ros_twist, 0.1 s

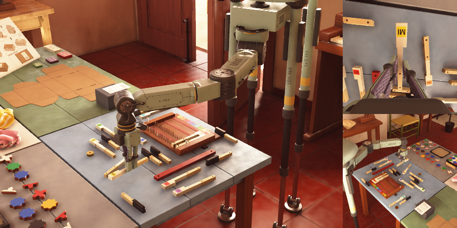R 867 -186 56, 0 0 -100, -24 -97 0, 12. Base. Camera 2043 743 999, -76 -48 -45, -52 85 -3

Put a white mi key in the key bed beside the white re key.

twist: {linear: {x: -0.124, y: 0.017, z: 0.096}, angular: {x: 0.00, y: -0.02, z: 1.23}}
gripper: {position: 0.000}
cmd_vel: {linear: {x: 0.000, y: 0.000}, angular: {z: 0.00}}
